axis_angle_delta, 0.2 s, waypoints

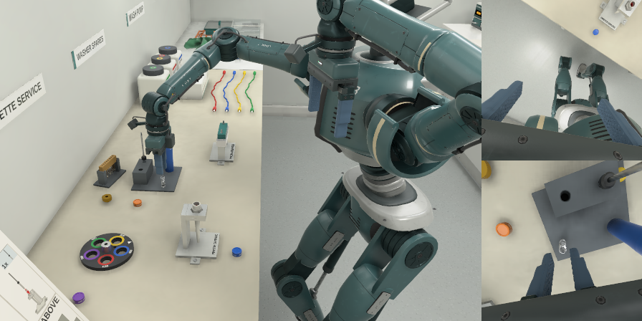R 529 -287 75, 0 0 -100, -38 -92 -1, 25. L 239 193 421, 0 0 -100, 0 -100 0, 110. Base. Camera 589 880 752, -22 -84 -49, -97 25 1

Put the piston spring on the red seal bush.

right position: -0.1 -0.1 -2.0
left position: 0.0 0.0 0.0
base: 0.0 0.0 0.0
